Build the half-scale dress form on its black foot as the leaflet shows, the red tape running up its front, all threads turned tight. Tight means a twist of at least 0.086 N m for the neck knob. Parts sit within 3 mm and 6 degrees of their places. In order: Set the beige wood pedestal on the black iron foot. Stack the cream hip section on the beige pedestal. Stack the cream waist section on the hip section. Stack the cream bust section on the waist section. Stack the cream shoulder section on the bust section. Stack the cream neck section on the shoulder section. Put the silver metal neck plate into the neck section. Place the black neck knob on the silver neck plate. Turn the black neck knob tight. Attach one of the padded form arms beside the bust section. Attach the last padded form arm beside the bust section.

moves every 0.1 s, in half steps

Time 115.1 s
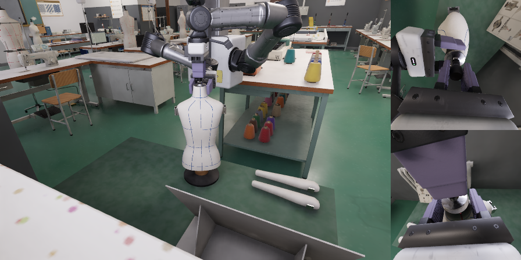C527 R504561446477520405403500524055e450530534 L504549448500600500477500403026e583505471

hold
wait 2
L500502500500548500507
L500502500500598500500e503516490
L500502500500624500500
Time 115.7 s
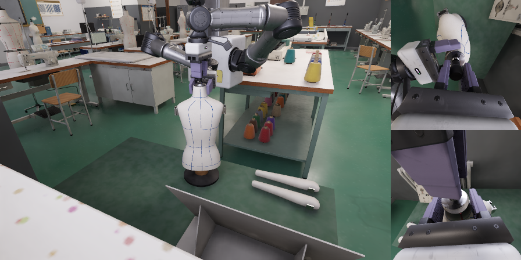C527 R504561446477521405403500524055e450530534 L504548448500600500438500421026e583507470

L500500500500626500500
L500502500500626500500
L500502500500626500500e502524488
L500502498500626500500
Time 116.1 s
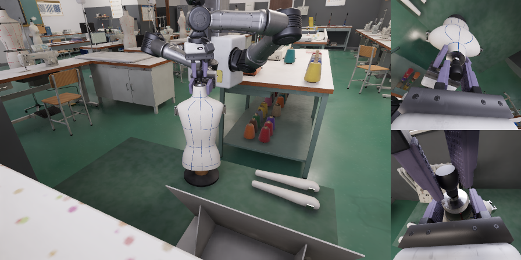C527 R504561446477521405403500524055e450530534 L504549449500600500400500498026e583512467

L500502498500624500500
L500502500500624500500e501518492
L500502500498626500500
L500502500498626500500
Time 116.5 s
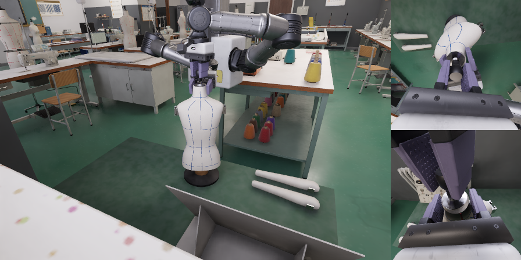C527 R504561446477521405403500524055e450530534 L504549448500600500427500569026e583516465

L498502500500626500500
L498502498500626500500e497516492
L498502500500624500500
L500502500500624500500
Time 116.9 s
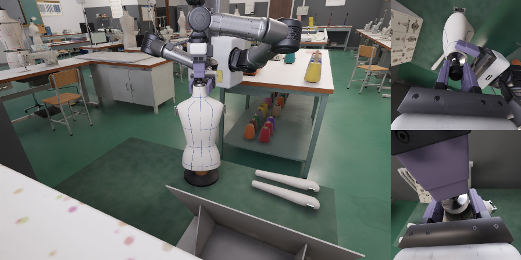C527 R504561446477520405403500524055e450530534 L504549448500600500518500598026e583519464

L498502500500626500500
L498502500500626500500e497514494
L498502500500626500500
L498502500500626500500
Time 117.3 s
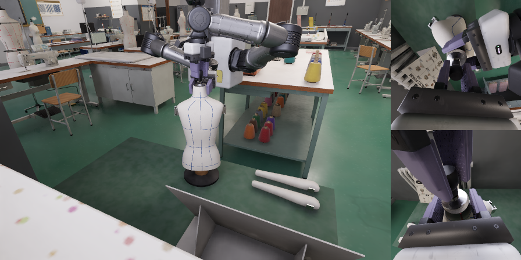C527 R504561446477520405403500524055e450530534 L504549448500600500588500548026e582523462

L498502500500626500500
L498502500500626500500e497512496
L500502500500626500500
L500502500500626500500e504498501
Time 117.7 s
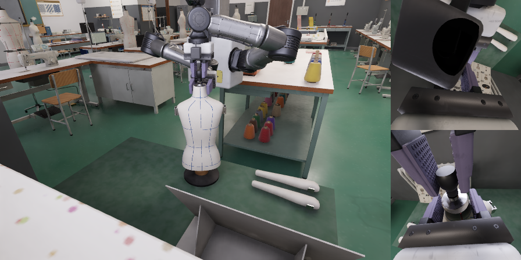C527 R504561446477520405403500524055e450530534 L504549448500600500592500462026e581526461

L500502500500616500510
L498500500500576500500e502494502
hold
L500502500500506500500
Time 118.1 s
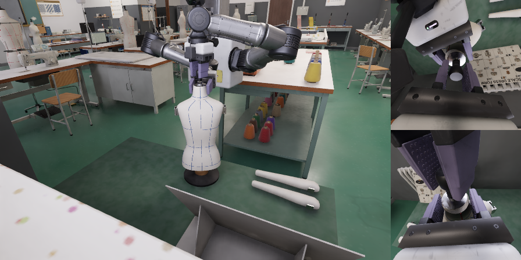C527 R504560446477520405403500524054e450530534 L504549448500600500567500426030e581525461

L500502500
hold
hold
hold
L500500500500452500500
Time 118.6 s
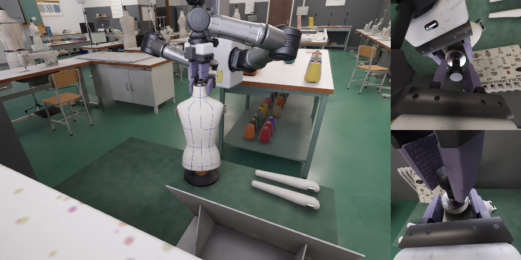C527 R504560446477520405403500524054e450530534 L504549448500600500568500427036e581525461

L500500500500404500500
L500500500500380500500e505484507
L500500500500378500500
L500498500500378500500
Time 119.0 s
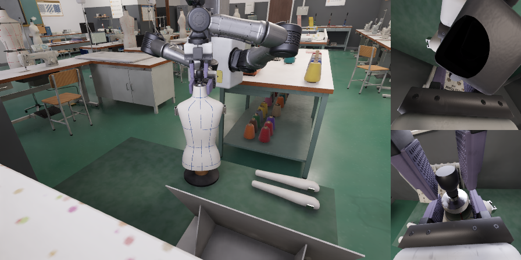C527 R504561446477520405403500524054e450530534 L504549448500600500600500491036e582523462

L500498500500378500500e505482507
L500500500498380500500
L500500500500380500500
L500500500500378502500e503484508
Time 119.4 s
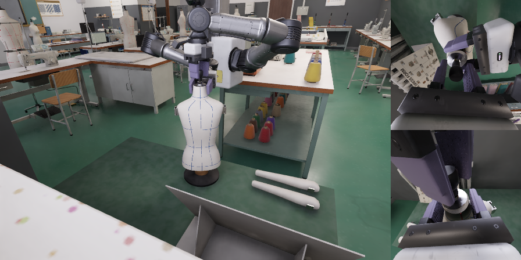C527 R504561446477520405403500524054e450530534 L504549448500600500564500577036e583520464

L500500500500378502500
L500500500500378500500
L500500500500378500500e501478510
L500498500500380500500
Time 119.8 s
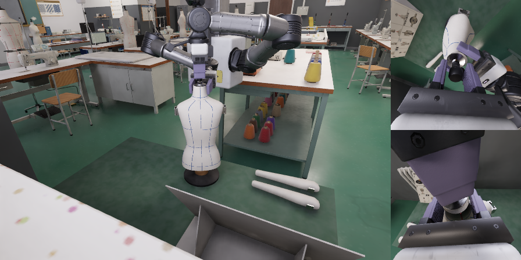C527 R504560446477520405403500524054e450530534 L504549448500600500484500599036e583516465

L500500500500380500500
L500500500500378500500e501480510
L500500500500378500500
L500498500500378500500
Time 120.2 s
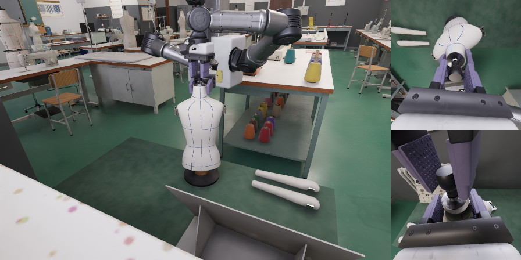C527 R504560446477520405403500524054e450530534 L504549448500600500415500552036e583512467

L500500500500380500500e500476514
L500498500500380500500
L500500500500380500500
L500500500500378500500e498474514
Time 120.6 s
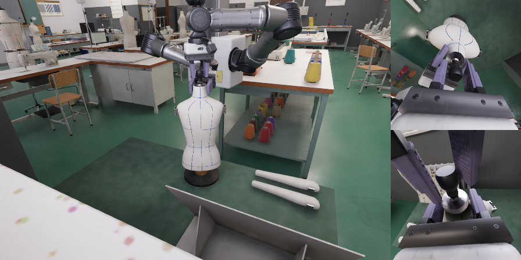C527 R504561446477520405403500524054e450530534 L504549448500600500405500470036e583507470

L500500500500378500500
L500500500500378500500e499488508
L500500500500386500487
L500500500500426500500
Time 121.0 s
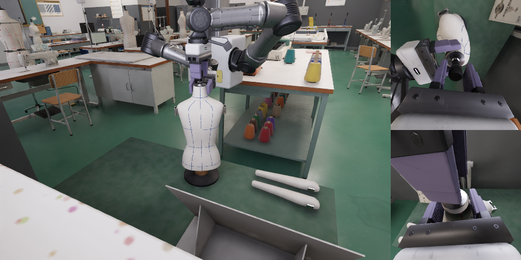C527 R504561446477520405403500524054e450530534 L504549448500600500457500410036e582504472

L500498500500470500500
hold
hold
hold
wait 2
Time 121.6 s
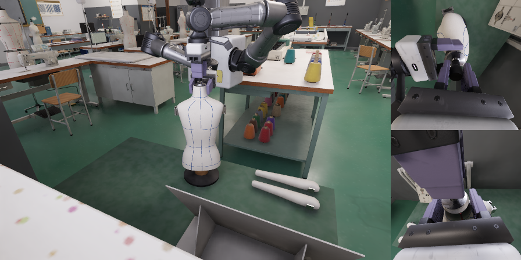C527 R504560446477520405403500524054e450530534 L504549448500600500462500408026e582503472

L500500500500550500500
L500500500500598500500
L500502500500624500500
L500500500500626500500
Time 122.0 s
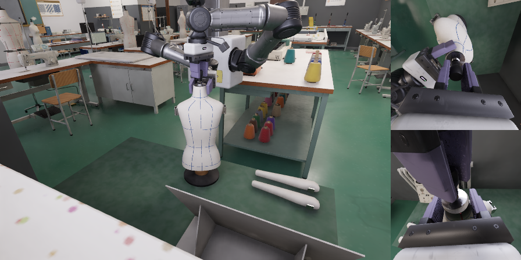C527 R504561446477521405403500524054e450530534 L504549448500600500419500441026e583507470

L500500500500626500500e502522488
L500500500500624500500
L500502500500624500500
L500502498500626500500
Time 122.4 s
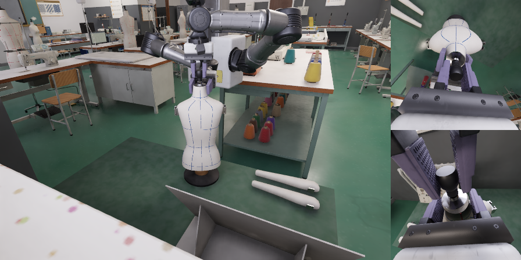C527 R504561446477521405403500524054e450530534 L504549448500600500403500525026e583512467

L500500498500626500500e501520490
L500500500500626500500
L500500500500624500500
L498502500500624500500e499518492
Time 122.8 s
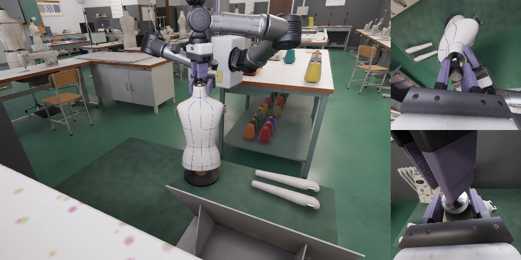C527 R504561446477520405403500524054e450530534 L504549448500600500459500591026e583517465

L498502500500626500500
L498500500500626500500
L498500500500626500500e497516492
L498500500498626500500
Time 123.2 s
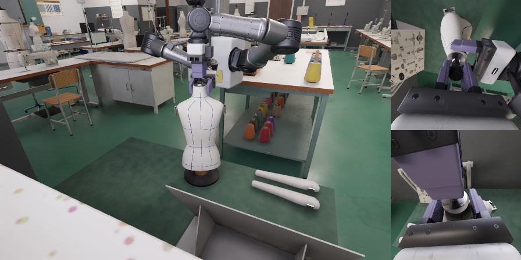C527 R504561446477520405403500524054e450530534 L504549448500600500544500590026e583520463

L498502500498626500500
L500502500500626500500e497516494
L498502500500624500500
L498500500500624500500
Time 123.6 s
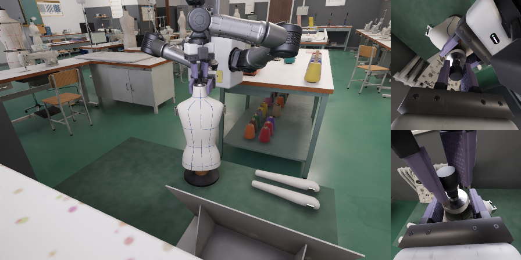C527 R504561446477520405403500524054e450530534 L504549448500600500598500522026e582523462

L498500500500626500500e497514494
L498500500500626500500
L500502500500626500500
L500502500500618500510
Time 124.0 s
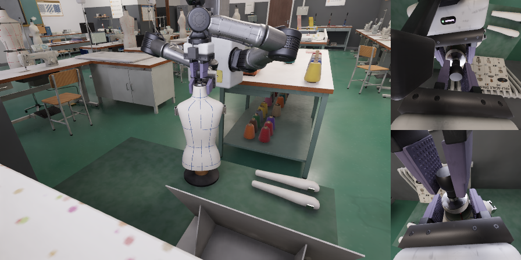C527 R504561446477520405403500524054e450530534 L504549448500600500579500438026e581527461

L500502500500576500500e500506498
L500500500500530500500
hold
hold
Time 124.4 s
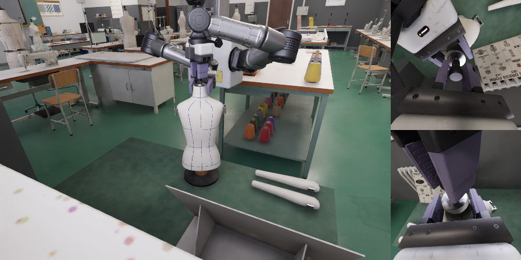C527 R504561446477520405403500524054e450530534 L504549448500600500553500416035e581527461

hold
hold
L500500500
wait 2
L500500500500452500500
L500500500500402500500
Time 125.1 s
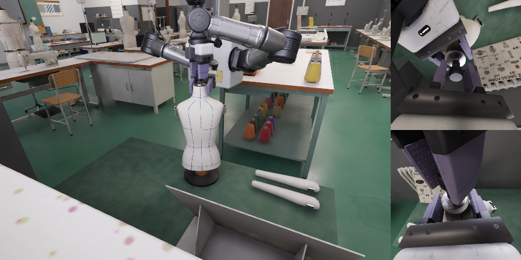C527 R504560446477520405403500524054e450530534 L504549448500600500563500422036e581527461

L500500500500378500500e503484506
L500500500500376500500
L500498500500374502500
L500500500500374502500e503484506
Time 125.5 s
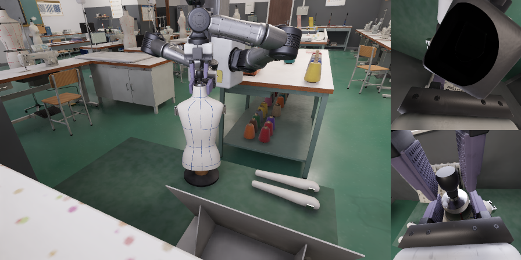C527 R504561446477520405403500524054e450530534 L504549448500600500600500498036e582525462

L500500500500374500500
L500500500500376500500
L500500500500376500500e503482508
L500500500500376502500
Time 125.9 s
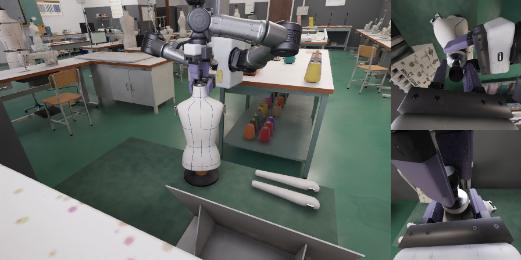C527 R504561446477520405403500524054e450530534 L504549448500600500565500576036e583521463

L500498500500374502500
L500500500500374500500e501480508
L500500500502376500500
L500498500500376500500
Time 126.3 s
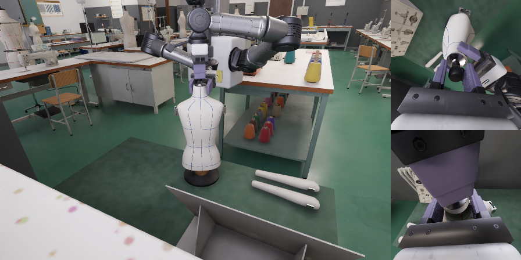C527 R504560446477520405403500524054e450530534 L504549448500600500482500598036e583517465

L500500500500374500500e501480510
L500500500500374500500
R500500500 L500500500500376500500
L500500500500376500500e500476512
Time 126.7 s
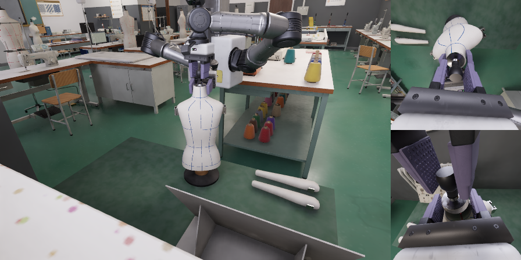C527 R504561446477520405403500524054e450530534 L504549448500600500412500548036e583514466

L500500500500376500500
L500500500500376500500
L500500500500374500500e498476514
L500500500500374500500
